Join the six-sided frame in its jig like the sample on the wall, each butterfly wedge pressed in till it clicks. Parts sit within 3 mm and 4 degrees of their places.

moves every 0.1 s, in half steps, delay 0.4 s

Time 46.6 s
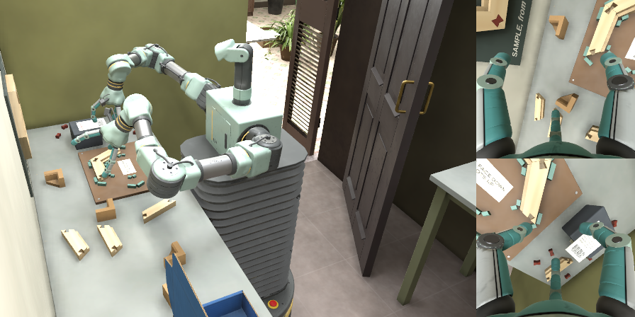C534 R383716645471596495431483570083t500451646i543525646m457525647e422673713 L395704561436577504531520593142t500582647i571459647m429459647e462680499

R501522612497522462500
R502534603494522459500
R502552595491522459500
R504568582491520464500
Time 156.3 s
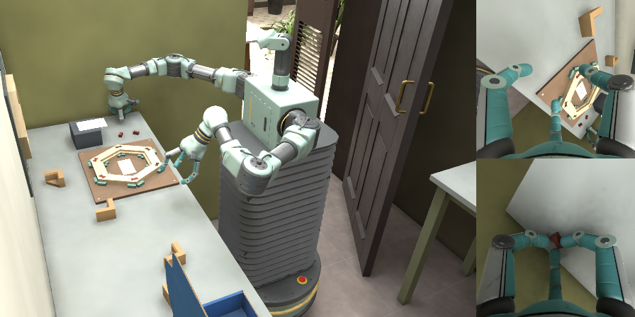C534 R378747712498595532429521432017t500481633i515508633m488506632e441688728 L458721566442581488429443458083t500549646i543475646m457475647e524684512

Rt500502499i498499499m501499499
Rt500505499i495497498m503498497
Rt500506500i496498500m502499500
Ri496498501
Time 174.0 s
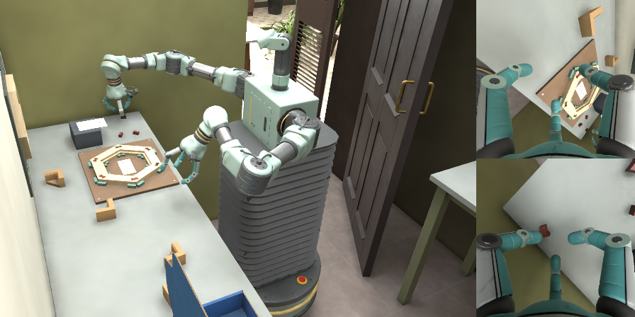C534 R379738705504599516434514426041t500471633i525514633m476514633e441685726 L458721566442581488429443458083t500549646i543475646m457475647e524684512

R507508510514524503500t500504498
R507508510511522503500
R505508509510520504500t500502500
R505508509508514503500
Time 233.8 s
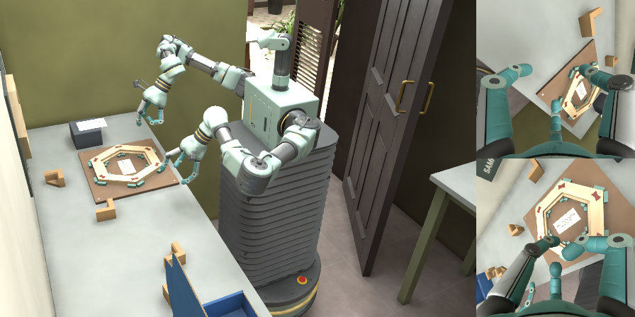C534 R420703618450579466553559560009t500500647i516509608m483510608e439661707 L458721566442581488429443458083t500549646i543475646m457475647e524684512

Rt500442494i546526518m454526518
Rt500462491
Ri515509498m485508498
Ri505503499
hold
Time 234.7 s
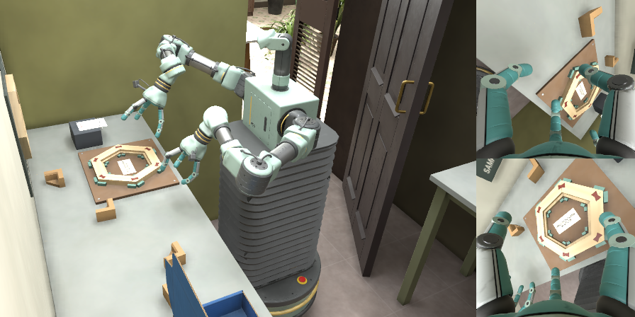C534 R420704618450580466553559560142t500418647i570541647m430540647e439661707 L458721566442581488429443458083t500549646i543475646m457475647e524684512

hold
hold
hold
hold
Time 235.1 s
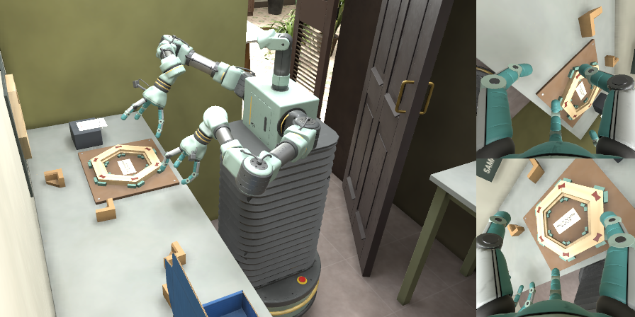C534 R420704618450580466553559560142t500418646i571541647m429541647e439661707 L458721566442581488429443458083t500549646i543475646m457475647e524684512

hold
hold
hold
hold
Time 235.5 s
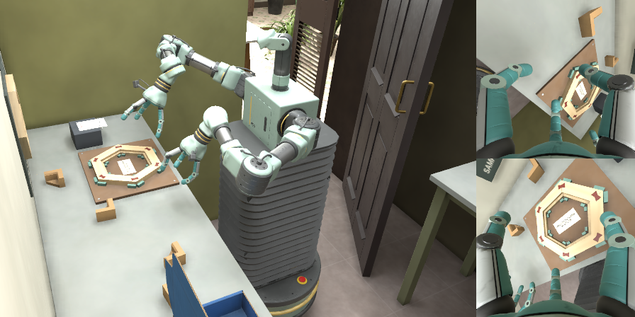C534 R420704618450580466553559560142t500418646i571541647m429541647e439661707 L458721566442581488429443458083t500549646i543475646m457475647e524684512

done
